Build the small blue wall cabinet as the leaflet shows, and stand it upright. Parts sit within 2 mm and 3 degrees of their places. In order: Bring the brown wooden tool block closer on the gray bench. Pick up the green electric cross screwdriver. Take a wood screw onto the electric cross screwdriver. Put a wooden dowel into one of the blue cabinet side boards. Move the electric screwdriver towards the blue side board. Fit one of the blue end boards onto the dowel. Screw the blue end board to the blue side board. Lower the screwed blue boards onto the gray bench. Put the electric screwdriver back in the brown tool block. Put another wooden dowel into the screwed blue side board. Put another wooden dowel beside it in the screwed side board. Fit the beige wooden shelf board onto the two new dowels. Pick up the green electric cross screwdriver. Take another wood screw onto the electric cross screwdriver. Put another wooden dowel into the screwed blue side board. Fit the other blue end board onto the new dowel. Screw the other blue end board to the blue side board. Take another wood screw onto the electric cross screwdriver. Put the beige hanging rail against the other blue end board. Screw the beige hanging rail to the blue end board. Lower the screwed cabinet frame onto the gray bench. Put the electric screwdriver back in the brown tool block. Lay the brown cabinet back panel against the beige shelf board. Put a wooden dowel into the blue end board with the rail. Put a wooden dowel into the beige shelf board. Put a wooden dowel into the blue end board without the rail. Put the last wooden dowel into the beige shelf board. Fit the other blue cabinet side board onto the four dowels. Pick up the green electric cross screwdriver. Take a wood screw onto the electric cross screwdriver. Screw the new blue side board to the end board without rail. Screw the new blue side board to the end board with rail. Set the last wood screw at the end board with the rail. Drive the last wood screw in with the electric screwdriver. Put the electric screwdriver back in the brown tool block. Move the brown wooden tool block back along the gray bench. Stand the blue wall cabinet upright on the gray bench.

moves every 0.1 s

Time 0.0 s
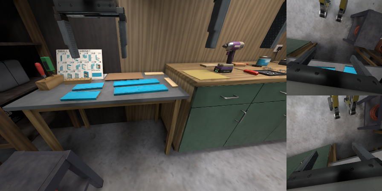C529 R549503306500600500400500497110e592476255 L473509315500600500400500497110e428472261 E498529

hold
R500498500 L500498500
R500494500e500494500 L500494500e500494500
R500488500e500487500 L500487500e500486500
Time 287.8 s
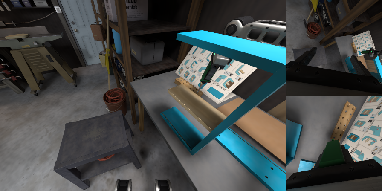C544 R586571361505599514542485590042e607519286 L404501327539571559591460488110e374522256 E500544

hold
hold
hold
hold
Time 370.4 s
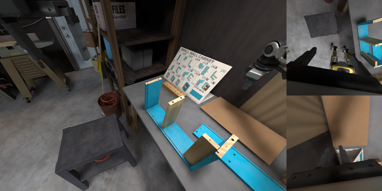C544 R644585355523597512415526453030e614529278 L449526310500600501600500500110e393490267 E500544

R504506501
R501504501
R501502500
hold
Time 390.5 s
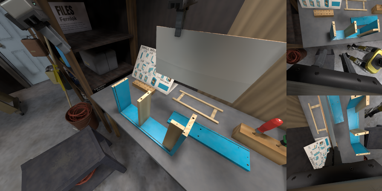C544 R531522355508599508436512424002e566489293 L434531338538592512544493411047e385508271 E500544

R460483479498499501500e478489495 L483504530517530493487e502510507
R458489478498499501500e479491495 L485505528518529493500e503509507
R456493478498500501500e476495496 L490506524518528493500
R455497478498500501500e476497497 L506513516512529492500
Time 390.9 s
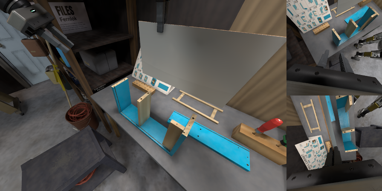C544 R512518345506600506436509424002e557485291 L429533350554583513503514401034e386513275 E500544

R455499479497500502500e475499496 L523521507504530492500
R456501479497500502500e474501497 L540530500497529493500
R456502480497500502500e472502497 L548535495492528495500
R456505480497500502500e472503497 L550538493490528496500
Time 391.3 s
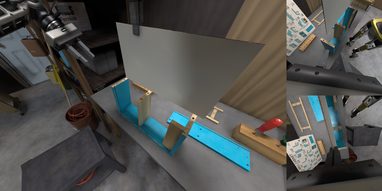C544 R493518336503600502435504424002e545485290 L446547349562577483463509408034e396518287 E500544

R458508481497500502500e473506497 L548536493490528497500
R468511485498499501500e480507499 L539529494491524498500
R479512491e489506499 L527520496493517499500
R490507495499500500500e496503499 L513510498496509500500
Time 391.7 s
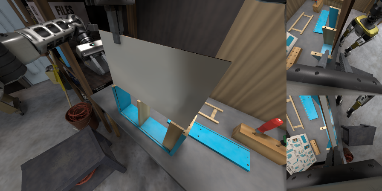C544 R481523331501600501436501423002e537487290 L460557347555571457437501422034e415524300 E500544

Re499501499 L504503499
hold
hold
hold
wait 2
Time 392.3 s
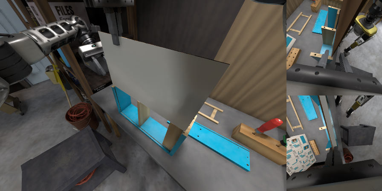C544 R480523331500600500435500424002e537488290 L461558347554571454435500424034e417525301 E500544

L504506496
L509511492
L511514491
L510512492
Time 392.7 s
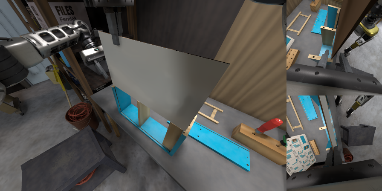C544 R480523331501600500435500424002e537488290 L464562345554571455435500424034e414527300 E500544

L506508494
hold
L500500500
hold
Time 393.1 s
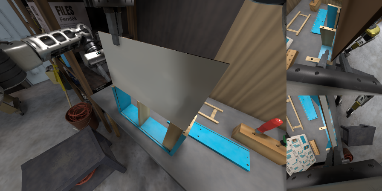C544 R480523331501600500435500424002e537488290 L465564343554571455435500424034e413528300 E500544

L501500500500500500466
hold
hold
hold
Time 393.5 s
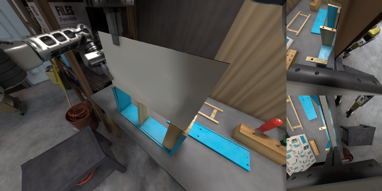C544 R480523331501600500436500424002e536488290 L465564343554571455435500424002e413528300 E500544

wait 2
R500501499500500500500 L499500500
R500502498501500501500 L498501500501500501500
R501502498
R501501498500500501500 L499501499501500501500
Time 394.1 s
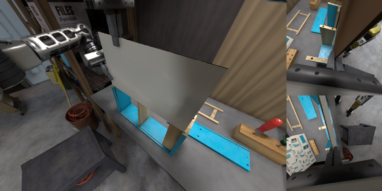C544 R480524330499600501436500423002e539487290 L465564343553572455435500424002e412527299 E500544

R500502499 L499502500
R500503499 L499503500
R500504499 L500504500
R501503500 L500504500
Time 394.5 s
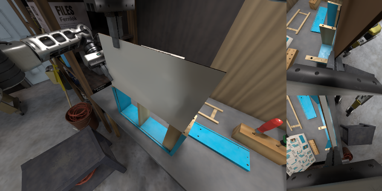C544 R480525330499600501436500423002e540487291 L465566343553573456435500424002e412528299 E500544

R501503500
R502502500 L501501501
R503501500
L501501501
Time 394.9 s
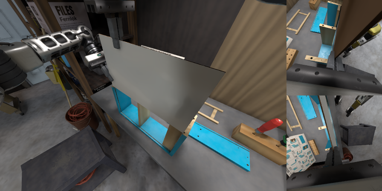C544 R481526330499600500436500424002e539488291 L465566343553572455435500424002e413528299 E500544

R503501500 L501501501
L501501502
R503501501 L501500502501499500500
hold
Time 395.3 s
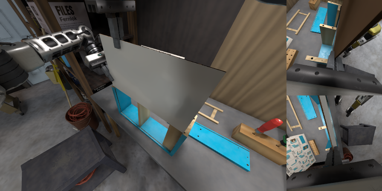C544 R481526330499600500435500424002e540488291 L465566343553572455435500424002e413528300 E500544

R503501501 L501500502
R503501501501499500500
R503501500 L501501501
R503502498 L501501500
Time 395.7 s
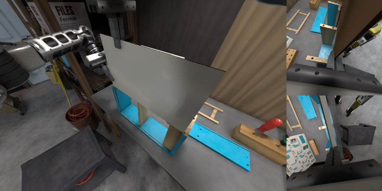C544 R481526331499600500436500424002e540488291 L466566344553572455435500424002e414528300 E500544

R502502497 L500501498
R502502497 L500501498501499501500
R502502497 L499501498501499501500
R502502497 L499501499
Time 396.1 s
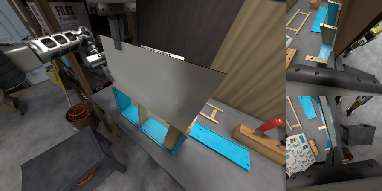C544 R481526330498600502436500423002e542487291 L466567343553573456436500423002e411528299 E500544

R501502498499500499500 L500502499
R500503500 L500503500499500499500
R500502501 L500503501
hold
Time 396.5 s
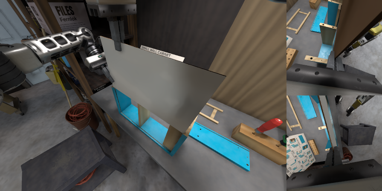C544 R481527330498600502436500423002e542487292 L466567343553573456436500423002e411529299 E500544

R501502501499501499500 L501502502
L501502502500501499500
R501502502 L502502502
L502502502
